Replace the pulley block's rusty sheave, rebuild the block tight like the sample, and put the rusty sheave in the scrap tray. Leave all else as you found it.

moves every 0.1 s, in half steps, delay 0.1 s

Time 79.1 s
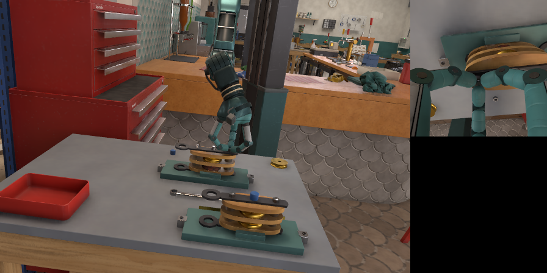C519 R526585469499600500418499558008t500487636i511506635m489506636e518532546

R498502500500388498500i494497496m506496496
R498502500502388500500t500505497i494496496m507496495
R498502500502392500500i493496495
R498502500502408500500t500506496m508495494
R498502500500426500500i492495494
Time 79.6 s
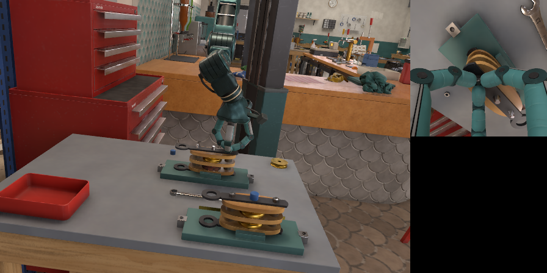C519 R526584469500600500407500463008t500488636i511506636m489506636e515518529

R498502498500434502500t500507495m509495493
R498502500500450502500i491494493m510494493
R498502500500474502500t500508495m510494492
hold
hold
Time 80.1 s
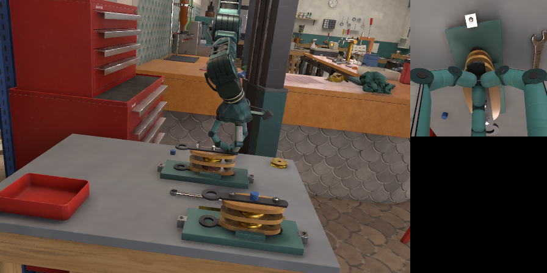C519 R526584469500600500431500428008t500488636i511506635m489506636e517503518

R498502500500502500500
hold
hold
R498500500t500504498i495497497m505497497
R500500498500504500500t500501500i499500500m501500500
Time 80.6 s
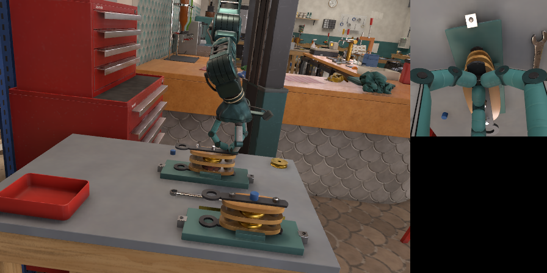C519 R526584469500600500430500428008t500488636i511506636m489506636e517503518

R500500498500526500500t500499500i501500500m499500500
R500500498500552500500t500498500i502501500m498501500
R500500500500564500500t500497500i503502500m497501500
R498500500500576500500t500496500i503502500m497502500
R498502500500596500500i503502500m497502500
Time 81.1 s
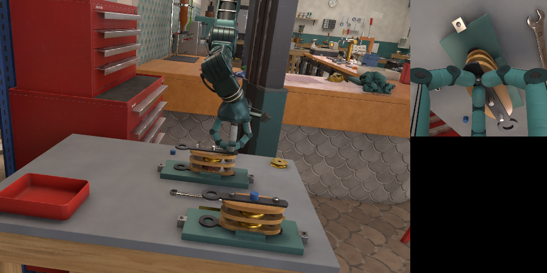C519 R526584469500600500409500459012t500485636i512507636m487507636e516513525

R500500502500608500500
R500500504500612500500i502501501
R500500502498614500500
R502500502498616500500t500499501
R502500502500614500500
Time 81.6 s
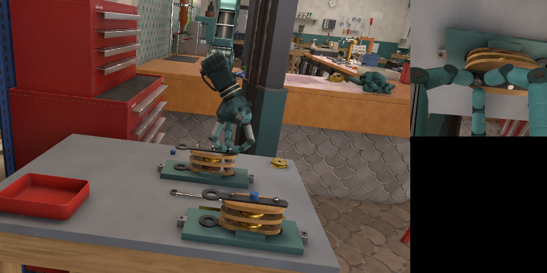C519 R525584469500600500422500563018t500483636i515509636m485509636e518532546

R502500500500614500500
R502498498498588500500m500500501
R502502502498544500500
R500502502500512500500
R500500500
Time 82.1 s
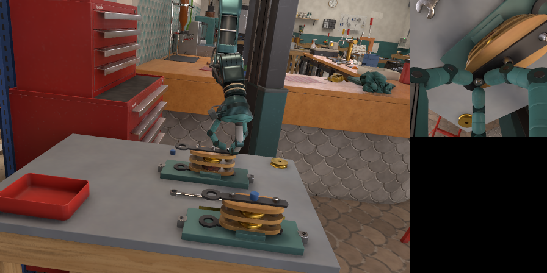C519 R526584469500600500473500596019t500482637i515509636m485509637e521536552

hold
R500500500500504500500t500505500i496498500m505497500
R500502500500512500500
R502502500500508500500t500505500i496497500
R500502500500494500500t500503498i496497497m505497497
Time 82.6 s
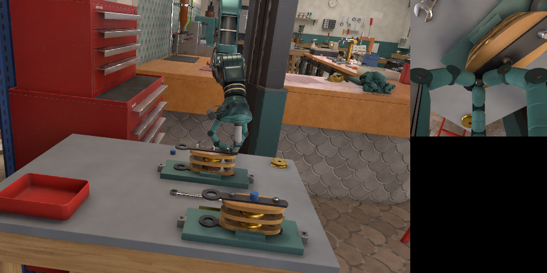C519 R526584469500600500478500597011t500486637i512507637m488507637e522536552

R498500500500464500500m504498496
R498500500502424500500t500503498i495497497m505497496
R498502500500396500500i496498498m505497497
R498502498500386498500
R498502498500384498500t500504498i495497497m506497496
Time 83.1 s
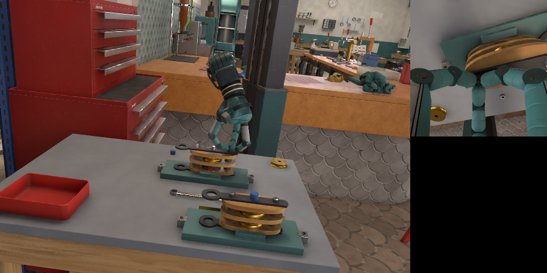C519 R526584469499600500428500569008t500488636i511506636m489506636e519534548

R498502498500384500500m507496496
R498502498500386500500t500505497i494496496m507496495
R498502498502386500500m508495495
R500502498502396500500t500506497i493496495m509495494
R500502498502414500500t500506496i492495494m509494493
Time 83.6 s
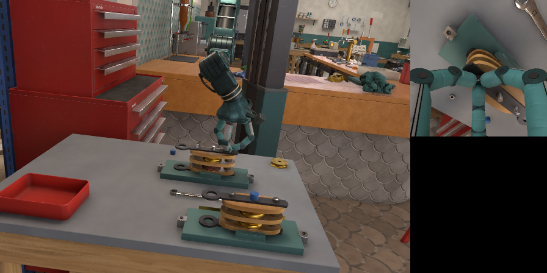C519 R526584469500600499404499473008t500488636i511506636m489506636e515521532

R500502498502430500500t500507496
R500502498502438500500t500506496
R500502500500460500500i492496495m509495494
R500502500500484500500t500506497
Ri493496495
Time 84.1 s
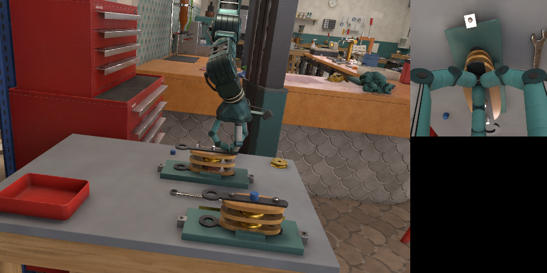C519 R526584469500600499430500429008t500488636i510506636m489506636e517504518

Rm508495494
Rt500504497i495497496m506496495
R500502500t500502499i498499498m503498498
R500500500500502502500t500499500i501500500m499500500
R500500498500524502500i501501500m499501500
R500500498500550500500t500497500i502501500m498501500
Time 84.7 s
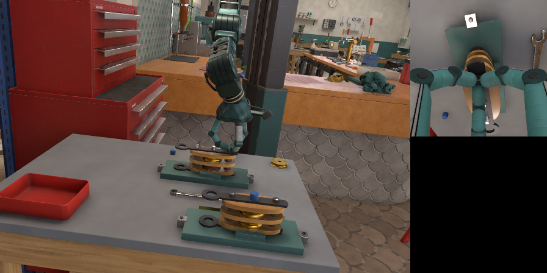C519 R526584469500600500430500429008t500487636i510506636m489506636e517504519

R498500502500564500500t500497500i503502500m498501500
R498502502500578500500t500496500i503502500m497502500
R498502502500596500500i503502500m497502500
R500500502500608500500
R500500502500614500500
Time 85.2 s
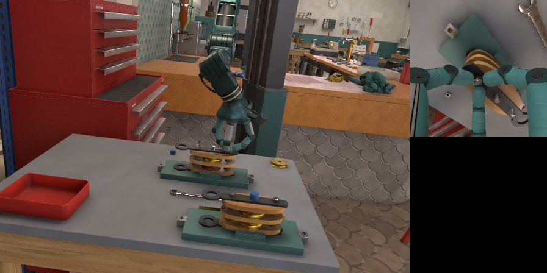C519 R525584469499600500401499484016t500483636i514508636m486508637e515520531

R500500502498614498500i501500501
R500500502498614500500
R502500502500614500500
R502500500500614500500
R502500500498590500500
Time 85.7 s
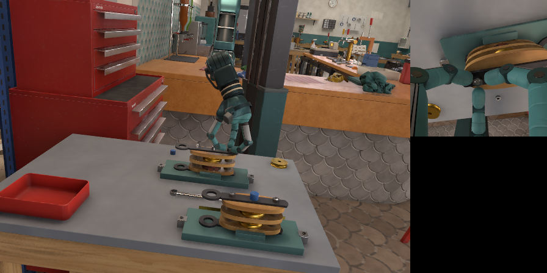C519 R525584469500600501437499578019t500482636i515509637m485509637e519534548

R502500500498544500500
hold
hold
hold
R500502500500502500500t500505501i495497500m504497500
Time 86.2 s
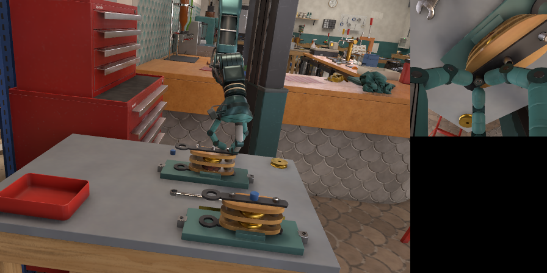C519 R526584469500600500473500596019t500482636i515509637m485509637e521536551

hold
R500502502500494500500t500505500
R500500502500480500500t500502498i496498497m504498497
R500500500502444500500t500502498i496498497m504498497
R500502500502410500500t500503498i495497497m505497497
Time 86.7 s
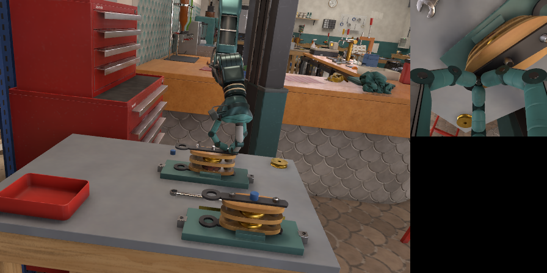C519 R526584469500600499467500595009t500487636i511506637m488507637e521536551

R500502498500392500500
R500502498500388498500i495497497
R500502498502388498500t500504498i494496496m506497497
R500502498502388500500m506496496
R500502498500388500500t500505497i493496495m507496495
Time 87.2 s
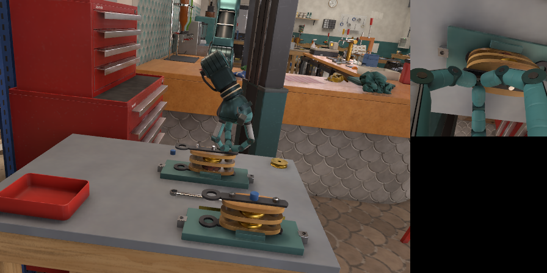C519 R526584469500600500405500531008t500487636i511506636m489506636e516528540

R500502500500392500500i492495494m508495495
R500502500502408500500t500506496m509495494
R500502498502426500500i491495493
R500502498502434500500t500507496m510494493
R498502500500450502500t500506496
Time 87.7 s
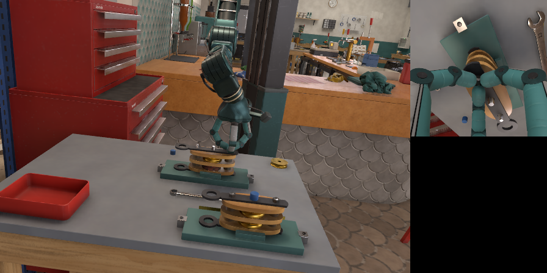C519 R526584469501600500419500441008t500488636i510506636m489507636e516507520

R498502500500474502500m509494494
Ri492495494m508495494
Rt500506497
Rt500505497i493495495m508495495
R498502500t500503498i496498497m504497497
